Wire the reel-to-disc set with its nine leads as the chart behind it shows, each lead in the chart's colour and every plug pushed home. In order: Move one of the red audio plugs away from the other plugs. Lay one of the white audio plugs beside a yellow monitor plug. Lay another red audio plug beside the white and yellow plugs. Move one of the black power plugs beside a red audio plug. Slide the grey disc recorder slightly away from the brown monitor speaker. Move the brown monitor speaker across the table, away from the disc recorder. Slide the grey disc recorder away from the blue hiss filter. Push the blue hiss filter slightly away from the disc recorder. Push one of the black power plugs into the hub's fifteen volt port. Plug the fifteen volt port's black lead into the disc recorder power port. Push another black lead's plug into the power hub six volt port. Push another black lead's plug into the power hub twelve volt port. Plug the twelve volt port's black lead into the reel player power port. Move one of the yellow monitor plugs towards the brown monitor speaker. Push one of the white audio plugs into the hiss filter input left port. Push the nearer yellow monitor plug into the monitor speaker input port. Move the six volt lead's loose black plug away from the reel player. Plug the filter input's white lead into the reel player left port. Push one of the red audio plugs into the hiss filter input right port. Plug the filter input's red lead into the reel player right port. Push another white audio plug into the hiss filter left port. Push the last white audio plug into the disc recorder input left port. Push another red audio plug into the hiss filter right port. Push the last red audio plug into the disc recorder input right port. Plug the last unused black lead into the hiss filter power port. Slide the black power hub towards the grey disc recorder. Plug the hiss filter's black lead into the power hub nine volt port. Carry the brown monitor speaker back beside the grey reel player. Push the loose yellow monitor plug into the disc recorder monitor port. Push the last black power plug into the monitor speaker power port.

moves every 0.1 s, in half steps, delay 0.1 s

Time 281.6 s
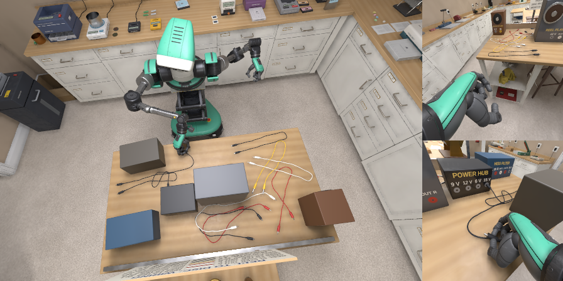C565 R449775355533589470431502428000t515536605i519556608m507545562r490543556l478542551e371728421 L555746473464588468434499575017t517476607i517431608m506457574r490460566l479460559e537768558

R514524483t503521486i505478481
R507520490
R501514497
R499510498
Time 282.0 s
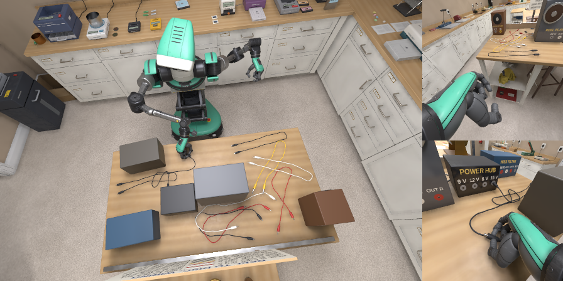C565 R452780351534589470432501427000t514536605i519556608m507545562r490543556l478542551e375731420 L555746473464588468434499575017t517476607i517431608m506457574r490460566l479460559e537768558

Rt506524484i505476482
R499504498
hold
hold
